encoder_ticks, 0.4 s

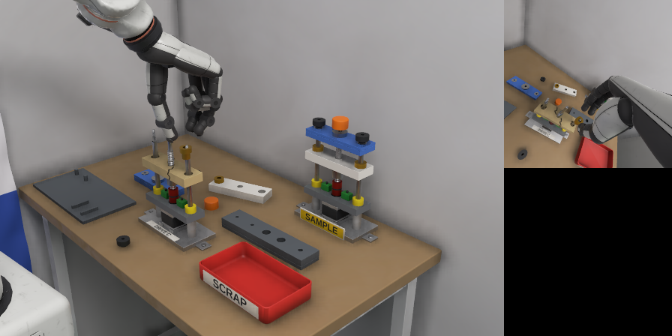R joints -6 -11 132 -26 28 20, 538 44 241, 0 0 -100, 99 -11 0, 30, tips 21 41 177, 33 92 178, 9 93 178, -14 57 94, -30 55 85. Torso joints 531. Base. Camera -166 -754 651, 67 61 -42, 66 -75 -1
1977,1921,3545,1752,2365,2280,30,21,41,177,33,92,178,9,93,178,-14,57,94,-30,55,85,531,0,0,2048

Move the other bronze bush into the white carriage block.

1975,1934,3568,1729,2330,2324,30,21,41,177,33,92,178,9,93,178,-14,58,93,-30,55,84,531,0,0,2048
